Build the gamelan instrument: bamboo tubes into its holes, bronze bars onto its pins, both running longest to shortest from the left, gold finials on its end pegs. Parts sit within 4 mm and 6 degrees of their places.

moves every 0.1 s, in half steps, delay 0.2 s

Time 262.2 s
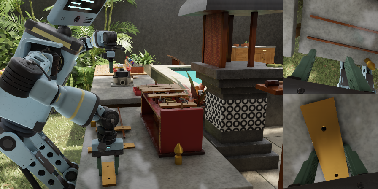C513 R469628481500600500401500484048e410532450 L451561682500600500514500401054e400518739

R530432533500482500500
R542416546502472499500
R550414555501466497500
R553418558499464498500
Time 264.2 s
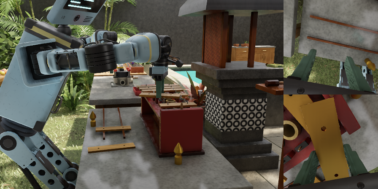C513 R521566538500600500478500403048e466520483 L451561682500600500514500401054e400517739

R551500557502466499500
R541504545499474498500e525496558
R527506528499484498500e517498539
R514504513502492499500e506500515
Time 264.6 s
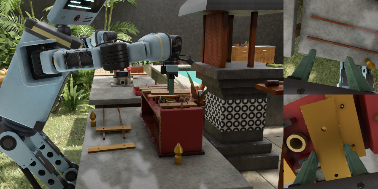C513 R533566551499600501506501400048e476521499 L451561682500600500514500401054e400517739

R502500503
R500496500
hold
hold
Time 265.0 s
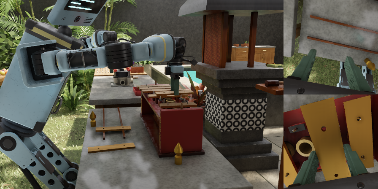C513 R537567555500600501514501401048e478520504 L451561682500600500514500401054e400518739

R498508501497500499500
R497518499
R499522498497500499500
R502516499
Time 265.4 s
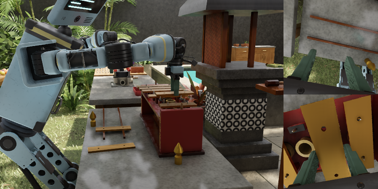C513 R537569555500600500514500401048e478521505 L451561682500600500514500401054e400518739

R498516501
R498516501
R499516498
R499514498
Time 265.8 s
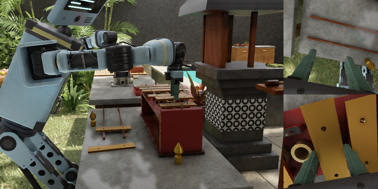C513 R537574555500600499514499401048e479523504 L451561682500600500514500401054e400518739

R498508501
hold
hold
R500496500500500500500
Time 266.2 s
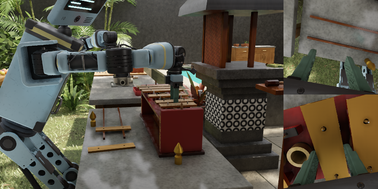C513 R537577555500600499514499401048e479525504 L451561682500600500514500401054e400518739

R500500500500500500510
R500500500500500500506
R499500498
R499488498
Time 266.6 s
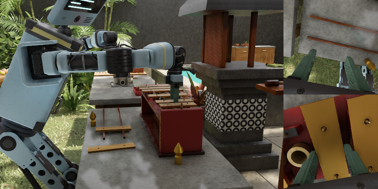C513 R537577555500600499514499401056e479525504 L451561682500600500514500401054e400518739

R497476499
R486472497
R470478492500498500500
R443486484500496500500e478488450
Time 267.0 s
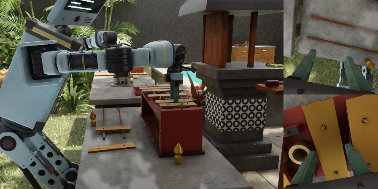C513 R537575555500600499514499401054e479524504 L451561682500600500514500401054e400518739

R416496478500494500512e469492434
R402502475501494502500e459496426
R397506474501494502500
R398514476
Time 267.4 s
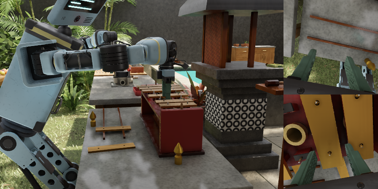C513 R525572552501600499517499401058e474522494 L451561682500600500514500401054e400518739

R398534476501496502500
R405540478501494502500
R409550480
R415562483501498502500
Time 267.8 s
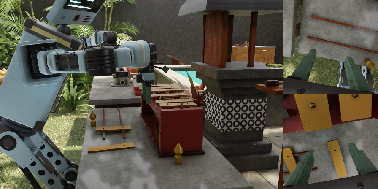C513 R503575547501600500520499402066e464524479 L451561682500600500514500401054e400517739

R419568485501498502500e466522465
R422572486e470520470
R425570486500498500500
R426568488
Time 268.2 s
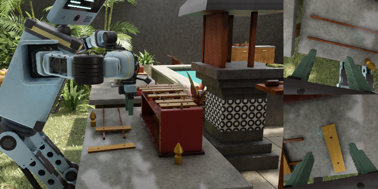C513 R487586543501600500523500403066e456529471 L451561682500600500514500401054e400518739

R426572488501498502500
R439562489
R453550491
R472536495
